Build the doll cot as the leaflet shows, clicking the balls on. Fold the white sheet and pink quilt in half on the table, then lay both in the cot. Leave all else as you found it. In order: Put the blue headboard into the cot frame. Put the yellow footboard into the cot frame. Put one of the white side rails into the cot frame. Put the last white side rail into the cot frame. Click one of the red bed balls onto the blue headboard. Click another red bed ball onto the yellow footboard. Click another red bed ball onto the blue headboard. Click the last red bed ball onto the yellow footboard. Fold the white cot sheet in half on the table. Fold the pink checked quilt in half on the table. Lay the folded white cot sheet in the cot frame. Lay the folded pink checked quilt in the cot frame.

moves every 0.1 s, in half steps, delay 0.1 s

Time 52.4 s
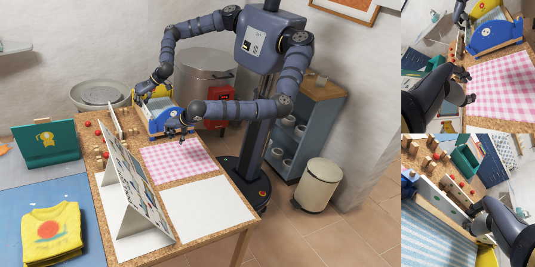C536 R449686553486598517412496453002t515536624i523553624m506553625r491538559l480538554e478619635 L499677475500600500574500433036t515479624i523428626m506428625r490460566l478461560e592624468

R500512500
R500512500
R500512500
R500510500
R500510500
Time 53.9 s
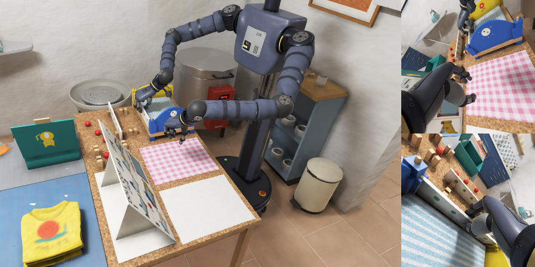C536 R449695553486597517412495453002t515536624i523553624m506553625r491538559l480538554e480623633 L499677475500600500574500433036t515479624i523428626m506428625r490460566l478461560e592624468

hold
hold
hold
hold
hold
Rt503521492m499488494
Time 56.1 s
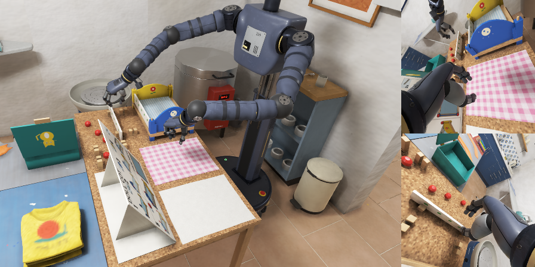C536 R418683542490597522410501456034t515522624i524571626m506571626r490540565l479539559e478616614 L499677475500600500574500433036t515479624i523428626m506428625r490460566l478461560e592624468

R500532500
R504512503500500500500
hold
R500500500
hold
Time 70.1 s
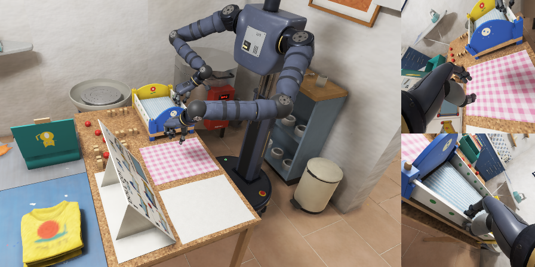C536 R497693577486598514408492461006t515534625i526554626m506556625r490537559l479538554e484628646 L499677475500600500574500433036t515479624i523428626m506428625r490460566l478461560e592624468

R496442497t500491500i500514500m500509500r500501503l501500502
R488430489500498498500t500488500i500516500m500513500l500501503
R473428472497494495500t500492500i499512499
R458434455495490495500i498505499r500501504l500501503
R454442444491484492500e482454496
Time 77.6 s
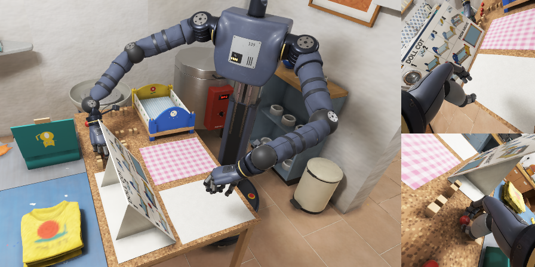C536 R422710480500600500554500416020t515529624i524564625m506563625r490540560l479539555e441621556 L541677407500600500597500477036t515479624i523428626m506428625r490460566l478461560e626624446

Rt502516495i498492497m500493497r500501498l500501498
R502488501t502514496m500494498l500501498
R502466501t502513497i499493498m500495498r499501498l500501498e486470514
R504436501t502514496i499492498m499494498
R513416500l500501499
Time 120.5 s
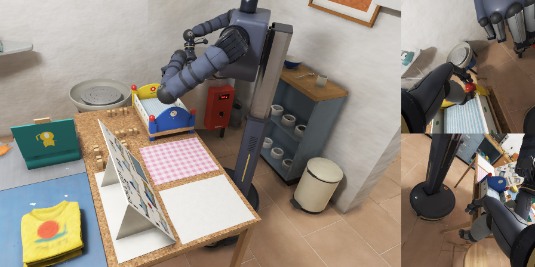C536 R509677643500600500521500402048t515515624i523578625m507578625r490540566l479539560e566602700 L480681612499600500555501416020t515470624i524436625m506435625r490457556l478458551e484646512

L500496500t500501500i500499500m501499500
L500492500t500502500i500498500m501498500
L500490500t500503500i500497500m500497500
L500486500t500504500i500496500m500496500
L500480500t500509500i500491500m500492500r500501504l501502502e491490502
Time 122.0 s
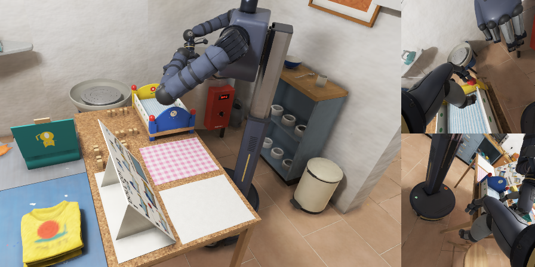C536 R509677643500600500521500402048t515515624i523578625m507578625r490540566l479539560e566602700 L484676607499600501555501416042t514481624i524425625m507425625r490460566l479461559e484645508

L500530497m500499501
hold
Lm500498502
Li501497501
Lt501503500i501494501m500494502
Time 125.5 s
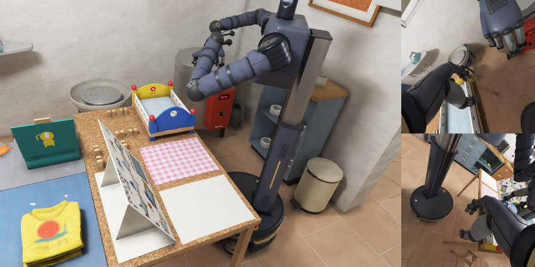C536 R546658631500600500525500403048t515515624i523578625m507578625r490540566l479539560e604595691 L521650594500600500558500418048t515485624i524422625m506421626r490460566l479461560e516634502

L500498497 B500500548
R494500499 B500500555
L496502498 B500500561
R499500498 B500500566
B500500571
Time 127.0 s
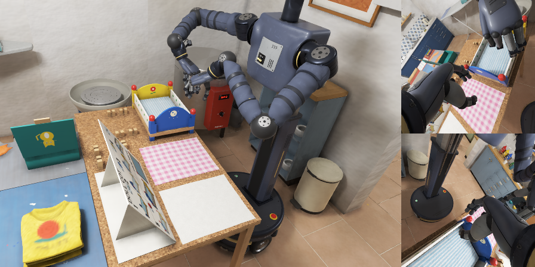C536 R509657560500600500586500449048t515515624i523578625m507578625r490540566l479539560e507596643 L517650516500600500598500482048t515485624i524422625m506421626r490460566l479461560e579634448

B500500556
B500500549
R499500502 B500500540
B500500532
R501500503500502500500 B500500524
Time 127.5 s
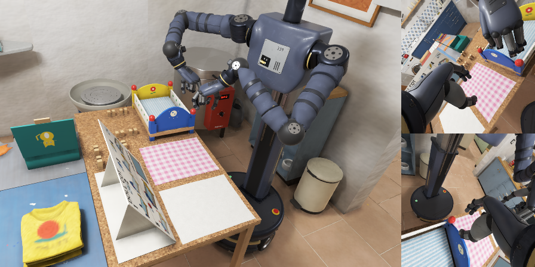C536 R509657539500600500595500468048t515515624i523578625m507578625r490540566l479539560e490596620 L527650497500600500600500503048t515485624i524422625m506421626r490460566l479461560e600634443

R501500503 L499500502 B500500515
L498500504
R499500502
hold
hold
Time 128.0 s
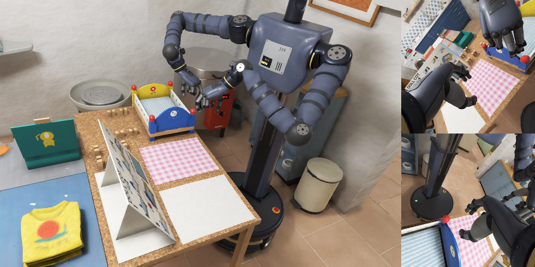C536 R510657534500600500596500472048t515515624i523578625m507578625r490540566l479539560e487596614 L529650494500600500600500508048t515485624i524422625m506421626r490460566l479461560e605634442

hold
hold
Lt500501501i500498501
Lt500507502i499492502m500496501r500501505l500500501
Lt500516501i498486501m499487501r499499524l501502514
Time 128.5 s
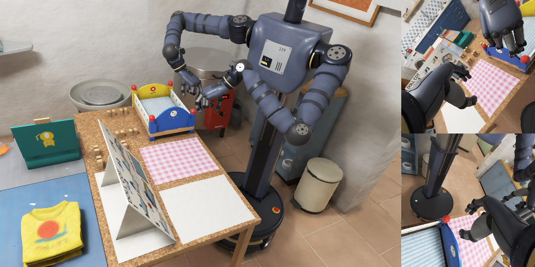C536 R510657534500600500596500472048t515515624i523578625m507578625r490540566l479539560e487596614 L529650494500600500600500508049t515485624i524421626m506421626r490460566l479461560e605634443

Lt500522499i498479499m498478500r497474549l499490538
Lt500520497i498481497m498478499r497443548l493459546
Lr499443528l491438527
Lr500461505l494448503
Lt500502500r500482498l500478495
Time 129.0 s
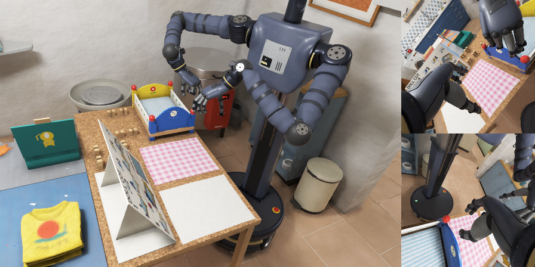C536 R510657534500600500596500472048t515515624i523578625m507578625r490540566l479539560e487596614 L529650494500600500600500508096t515510623i521397625m504396626r487411624l473423610e605634443

Ll501491495
Ll500495497
hold
Rt500499500i500501500
Rt500494501i500508501m500504501r500499505l500499501
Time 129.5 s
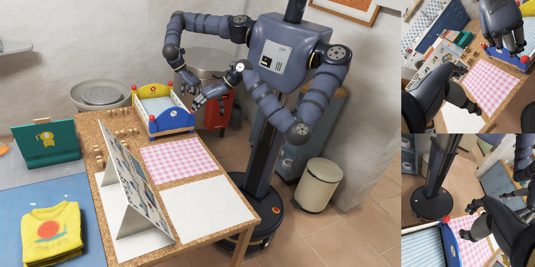C536 R510657534500600500596500472048t515515624i523578625m507578625r490540566l479539560e487596614 L529650494500600500600500508096t515512623i521397625m504394626r487394622l472396602e605634442

Rt500484501i499518501m499514501r499502527l501497513
Rt500477499i498520500m498522501r496528550l499509537
Rt500480498i498517498m498522500r496557548l493541546
Ri499510498m498514499r498556526l491562528
Rr501538505l495550505
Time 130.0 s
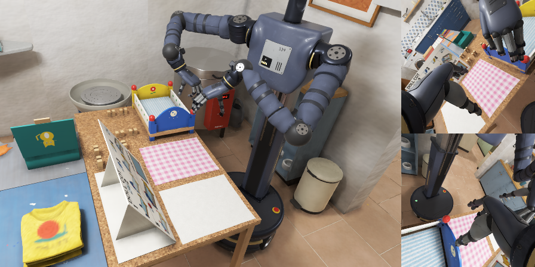C536 R510657534500600500596500472096t515490624i522603625m505603626r486579623l475563608e487596614 L529650494500600500600500508096t515512623i521397625m504394626r487394622l472396602e605634443

Rr501518498l499526493
Rl500510495
Rl500505497
hold
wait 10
R504510476500502500500t500509502i499490502m500493500r500493500l500495503 L503510477t500491501i500506500m500507500r500508500l500505503
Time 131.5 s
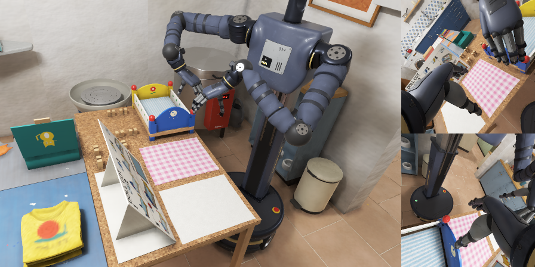C536 R510657534500600500596500472096t515488623i522606624m504606626r487607622l473602604e487596614 L529650494500600500600500508096t515512623i521397625m504394626r487394622l472396602e605634443

R508520449500508500500m500488500r500488500 L507522453i500508500m500511500r500511500l501509505
R513526423500518500500t500508501l500496502 L510532428t500492501i500504500r500505500
R513528410500528500500t500504500i500496500m500496500r500496500 L513536412500498500500t500496501i500502500r500504500l500501501
R513526412500534500500t500499500i500501500r500499500 L513534406t500495501i500502500m500499500l500501501
R511522422499536502500t500509501i500496500m500497500 L513532406500498500500t500488501i500506501m500501500
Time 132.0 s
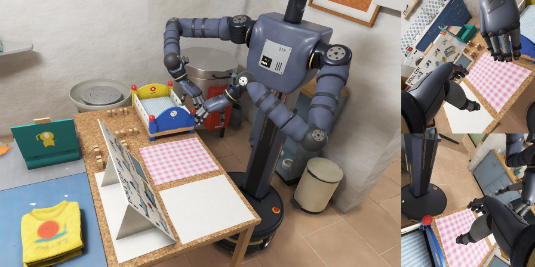C536 R513663516500600501590500457082t515498625i521595626m504595626r487595622l473596607e483601602 L531657477500600500600500508082t515502625i521404626m504405626r487403622l472403606e617635437

R509516430497536501500t500502500i500499500m500499500 L513530406500496500500t500498500i500501500
R509514437498538499500t500509501i500496501m500498500 L513528406t500491501i500505501m500505500
R509514441498538499500t500497499i500501500m500501500e494506467 L514526404499496502500t500506499i500498499m500501500
R509512443497538501500t500505500i500497500m500498500 L515528402m500499500
R509510443497536501500t500514500i500492500m500495500 L514530404500496500500
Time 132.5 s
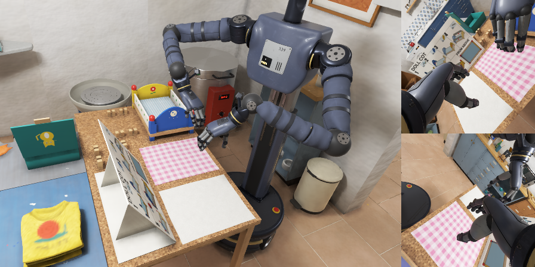C536 R515668498501600500570500428075t515503625i521593626m504594626r487595622l473596607e481606590 L535665450499600499599501511073t515496625i521408626m504407626r487405622l472404607e634633431

R507512447500536500500t500496499i500502499m500501500 L513530406500496500500
R506512448500538500500 L513532406499496502500
R507512451497538501500 L513538406499496502500
R509512452497536501500 L512544410500494500500
R507510453499536502500 L512548414500494500500
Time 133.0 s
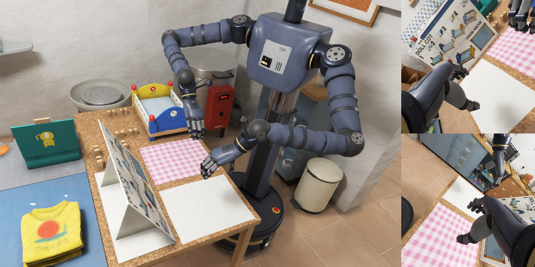C536 R518672483501600500540499408079t515500624i521594625m504594626r487595622l473596607e480610580 L539675424499600500599501515080t515501624i521406625m504406626r487405622l472404607e643630429

R507512453500538500500 L511558420
R507512453498538499500 L509570430499496502500e494508504
R506512455499536502500 L507582447
R507512457499536502500 L505584463
R507514457500538500500 L503572482
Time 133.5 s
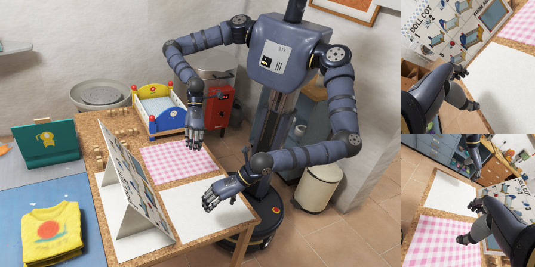C536 R520675470500600499506499400079t515500624i521594625m504594626r487595622l473596607e483618569 L542694405499600500598501518080t515501624i521406625m504406626r487405622l472404607e643632430

R507516457500538500500 L500552494
R507516457497536501500 L500528500
R506516459499536502500e525526450
R506518459500536500500
R507520457499536502500
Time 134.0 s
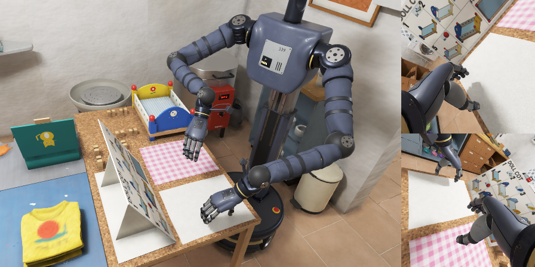C536 R521679459500600499471499404080t515500624i521594625m504594626r487595622l473596607e490627556 L542703404498600500598502518080t515501624i521406625m504406626r487405622l472404607e640636433

R508524460499538502500
R507526462499538502500
R505532461500536500500
R507538462500536500500
R506552464499536502500e550522452 L500500500
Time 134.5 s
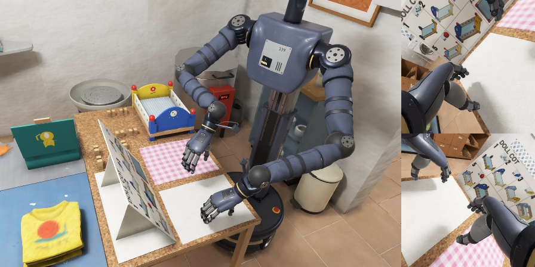C536 R523687448500600499439500421080t515500624i521594625m504594626r487595622l473596607e501635542 L542703404498600500598502518080t515501624i521406625m504406626r487405622l472404607e640636433

R506564466499532502500
R503562477499520502500
R501552492499508502500
R500530500
R502510501498500499500
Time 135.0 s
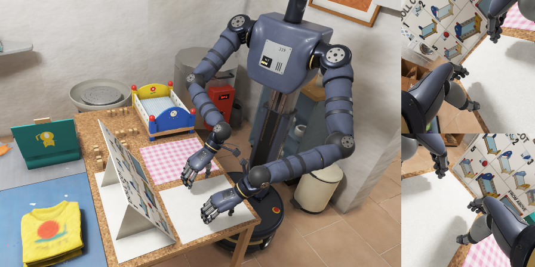C536 R524702441499600500425499434080t515499624i521594625m504594626r487595622l473596607e513641533 L542703403498600500598502518080t515501624i521406625m504406626r487405622l472404607e640636433

hold
hold
R499512502500502500500 L500514500
R497528501 L497528501
R499534502 L497534503
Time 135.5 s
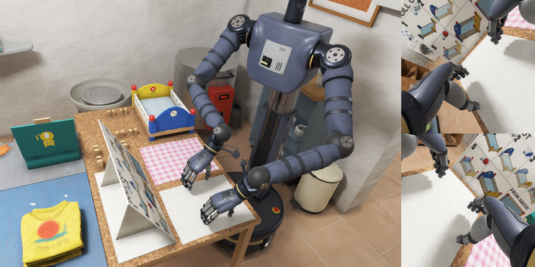C536 R524705442499600499424499435080t515499624i521594625m504594626r487595622l473596607e514642533 L542705404498600500598502518080t515501624i521406625m504406626r487405622l472404607e639637433

R499532502 L497534501500502500500
R501528503 L499530502
R502520501 L500520500
R500510500 L500510500
hold
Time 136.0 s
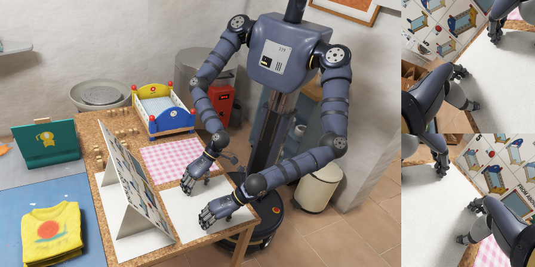C536 R524712442499600499424499435080t515499624i521594625m504594625r487595622l473596607e518644533 L542712404498600500598502517081t515501624i521406625m504406625r487405622l472404607e636639435

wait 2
Lt500499500
R500504500t500506500i500494500m500495500r500496500l500496502 Lt500494500i500506500m500505500r500505500l500512503
hold
R500506500i500494500r500496500l500496502 L500506500t500494500i500506500r500505500
Rt500507500i500494500m500495500r500496500l500496501 Lt500493500i500506500m500505500r500505500l500505500
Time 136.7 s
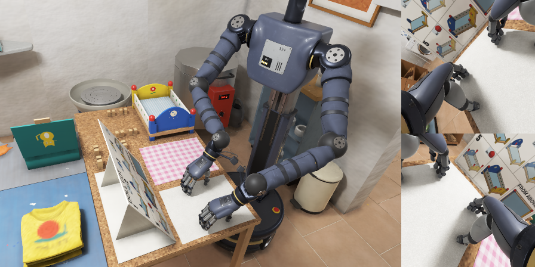C536 R524712442499600499424499435075t515501624i521590625m504593625r487592622l473593608e518644533 L542712404498600500598502517076t515500624i521411625m504408625r487409622l472414609e636639435

Ri500494500r500496500l500496501 Li500506500r500505500
Rt500507500i500495500r500495500l500496500 Lt500493500i500506500m500505500r500505500l500503500
Rt500508500i500495500m500495500r500495500l499500499 Lt500492501i500505500m500505500r500505500l500504500
Ri500495500r500495500l499502499 Li500505500m500505500r500505500l500504500
Rt500508501i500495500r500495500l499503498 Lt500497500i500505500m500505500r500505500l500504500
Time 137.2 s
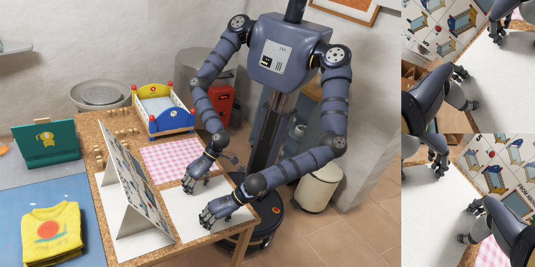C536 R525712442499600499424499435067t515504624i521581625m504591625r488585622l474583611e518645533 L542712404498600500598502517067t515497624i521420625m504410625r488416622l472421609e635640435

Ri500495500m500495500r500495500l499503498 Lt500498500i500505500m500505500r500505500l500504500
Ri500495500r500495500l499503498 Li500505500m500505500r500505500l500504500
Ri500495500m500495500r500495500l499508498 Li500505500r500505500l500504500
Rt501505500i500495500m500495500r500495500 Li500505500m500505500r500505500l500505500
Rt501500500i500496500r500495500 Li500505500m500505500r500505500l500505500
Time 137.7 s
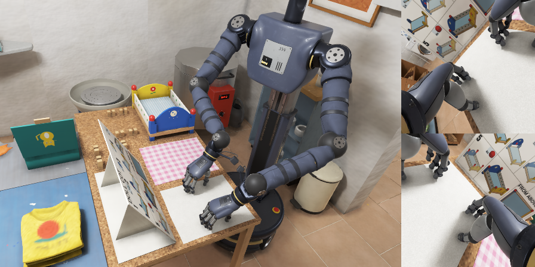C536 R525712442500600499424499435058t514506624i521573625m504586625r488577622l473584611e518644533 L541712404498600500598502517062t515498624i521427625m504416625r488424622l472427609e635640435

Ri500496500m500495500r500495500 Li500505500m500505500r500505500l500505500
Ri500496500m500495500r500494500 Li500505500m500505500r500505500l500505500
Ri500496500m500495500r500494500 Li500506500m500505500r500505500l500506500
Ri500495500m500495500r500494500 Li500507500m500505500r500505500l500506500
Ri500495500m500495500r500494500 Li500503499m500505500r500505500l501506500
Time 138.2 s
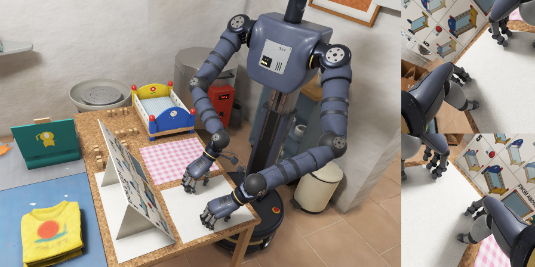C536 R524712442499600499424499435055t515505624i521567625m504583626r488568622l472590609e518644533 L541712404498600500598502517055t514496624i521430626m504423625r488432622l472436609e635640435

Ri500495500m500495500r500494500 Lm500505500r500505500l501506500
Ri500495500m500495500r500494500 Lm500505500r500505500l500506500
Ri500495500m500494500r500494500 Li500501500m500505500r500505500l500506500
Ri500494500m500494500r500494500 Lm500506499r500505500l500506500
Ri500498499m500494499r500494500 Li500499500r500505500l500506500
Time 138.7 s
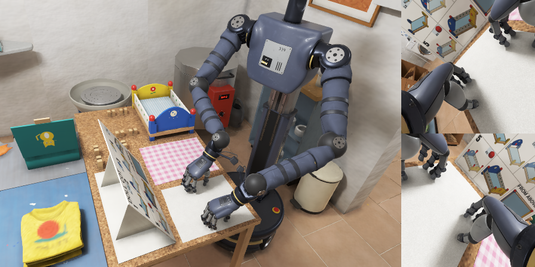C536 R524712442499600499424498435049t515505624i521561626m504578626r488559622l472590609e518644533 L541712404498600500598502517049t514495624i521433625m504428626r488440622l472445610e635640435

Rm500494500r500494500 Lt501488500i500504499m500502499r500495500l500491500
R501508503m500495500r500494499 L504506500t501480499i500509498m500502499r500494500l500487499
Rm500495500r500494499 Lt502473497i500512497m500504499r500496500
Ri500501500m500495500 L498506499500500500500t502474497i500510498m500506499r500501500l500497500
Rm500495500r500497500 Lt501480496i500509498m500507499r500505500l500503500
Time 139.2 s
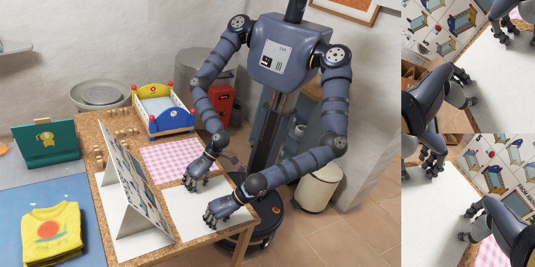C536 R524712442499600499424499435041t515508624i521559625m504569625r488550621l472590609e518644533 L542712404499600500598501517030t515482624i521441623m504435624r488438622l472438609e636639435

Rm500495500 Lt501487497i500507499m500507499r500506500l501506500
Rm500495500 Lt500491498i500506499m500506499r500506500l501506500
Ri500501500m500494500 L502502501t500495499i499505500m500506500r500506500l500506500
Rt500510500i500498500m500498499r500511500 Lt500495499i499506499m500505500r500505500l500505500
R500500500t501518499i500494498m500497498 L500500500t500494499i499507499m500505500r500505500l500505500
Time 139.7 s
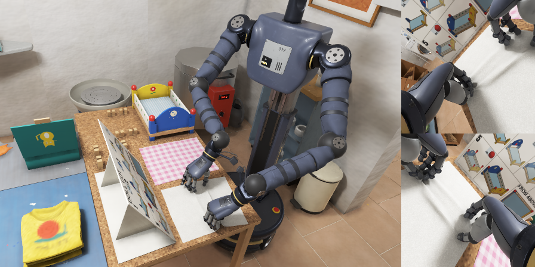C536 R524712441499600499424498435041t515506624i521560625m504564626r488547621l472590609e518644533 L541713404499600500598501517000t516462621i521450623m504444623r487446622l472444609e635640436

Rt501526497i500490497m500495498r500508500l500499500 Lt501494499i500508498m500505500r500505500l500505500
Rt501523496i500489497m500493498r500499500 Lt501493498i500509498m500505500
Rt501515497i500491498m500492499r500495500 Lt501492497i500509497m500505499
Rt501509498i499492499m500493499r500494500l501498500 Lt501490497i499510496m500504499
Rt500506499i499494499m500494500r500494500 Lm500504499
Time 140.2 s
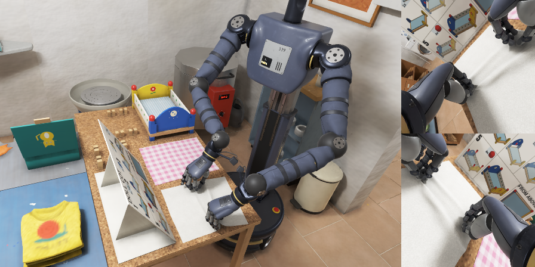C536 R524712441499600499424499435002t516534621i521548622m504556623r488554621l472589609e518644533 L541712404499600500598501517000t515461621i521453624m504451623r487453622l472451609e635639435

Rt499492503i500506503m500502502r500499500l500498500 Lt502489497i498510496
Rt499496503i501504502m500499502l500495500 Lm500504499
Rt499499502i501503502l500495500 Lt502488496m501504499
R499504502t500503501l500495500 L502504501t502487496m501505499
R501508503t500505500i500496499m500495500r500497500l500495500 L504506502m501505498
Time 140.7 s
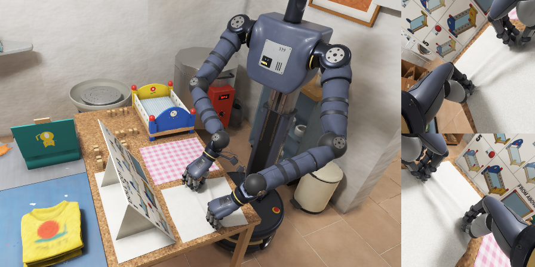C536 R524712441499600499424499435005t515531624i521551625m504552625r488551621l473583609e518644533 L541712404499600500598501517000t515461622i522454624m504453624r487453622l472451609e635640435

Rt500505500i500496499r500496500l500495500 L504508502m500505498
Rt500505500m500496500l500495500 Lt502486495m500506498
R497508501t500505500l500495500
Rt500506500l500495500 L503508499
Rt501504499i500501500l500494500
